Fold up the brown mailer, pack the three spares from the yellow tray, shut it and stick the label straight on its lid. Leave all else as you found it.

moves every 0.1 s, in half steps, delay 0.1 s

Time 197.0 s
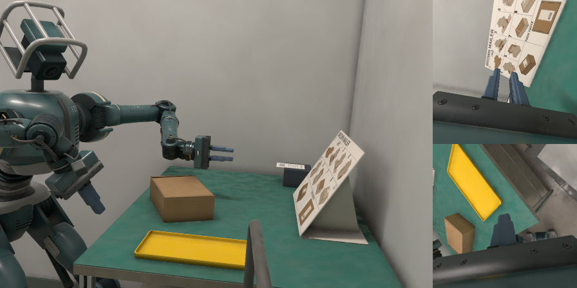C511 R440591487545585527446550432000e340553473 L522582619598500481500600500019e456560700

hold
hold
hold
hold
L510502519500500500503
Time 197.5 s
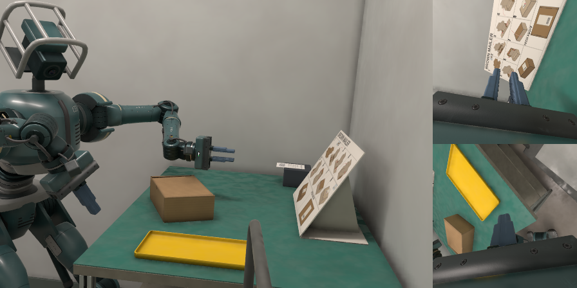C511 R439591486545585527445550433000e339553473 L523582618598500481500600500019e456560699

L522504541500500500504
L532508564
L541510580
L546510589
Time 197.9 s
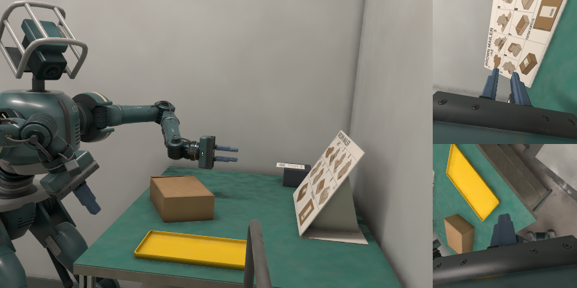C511 R439591486545585527445550433000e339553473 L528584629598500481500600500023e448561708

L546510591500500500504
L546510591
L546510591
L546510591
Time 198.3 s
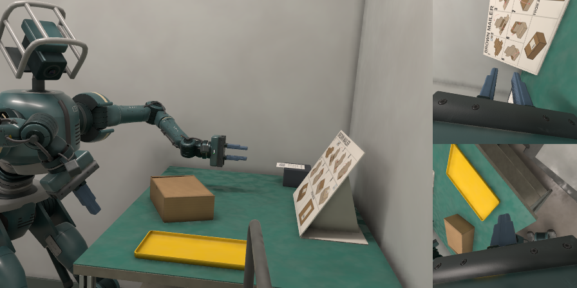C511 R439591486545585527445550433000e339553473 L539586649598500481501600500027e438563716

L545510592498498501503
L546510589
L546510589
L546510591
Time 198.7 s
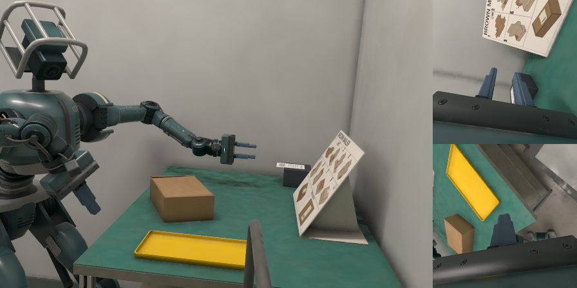C511 R439591486545585527445550433000e339553473 L549588669598500481500600500030e435563718

L546510591500500500504
L546510589
L543510584
L534508568
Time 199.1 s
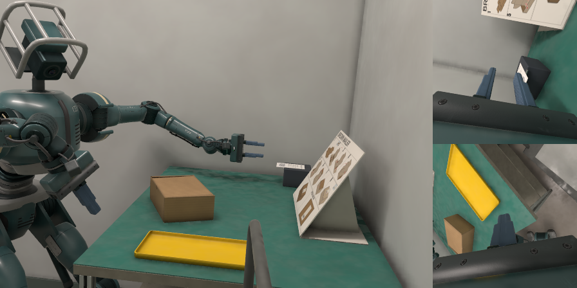C511 R439591486545585527445550433000e339553473 L559590689598500481500600500034e438563716

L523504547
L512502523
L503500505500498500500
L500498500
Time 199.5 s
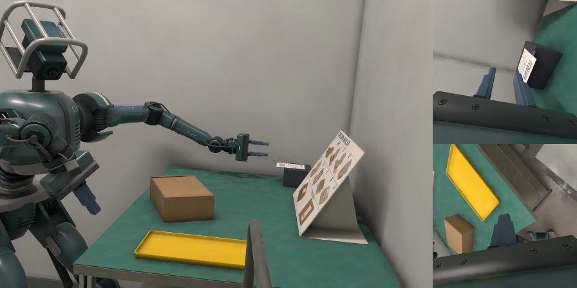C511 R439591486545585527445550433000e339553473 L563591698598500481500600500034e440563715

hold
L502502499
L509520500
L516540500500500500494
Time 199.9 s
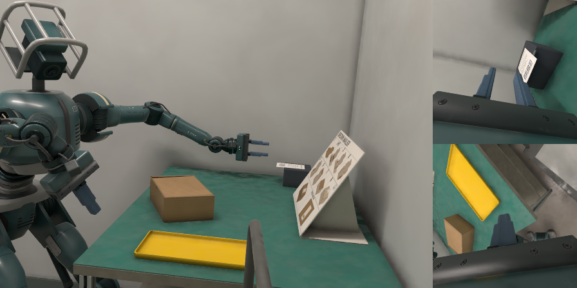C511 R439591486545585527445550433000e339553473 L564592698598500482500600500034e441563714

L526560502
L534568500
L537548496
L537522496
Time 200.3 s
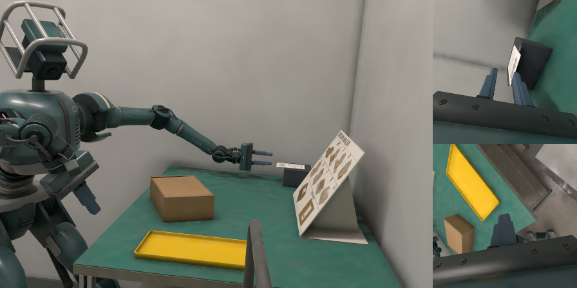C511 R439591486545585527445550433000e339553473 L570605698598500481500600500028e452568704

L534504495
L528500494
L517500498
hold
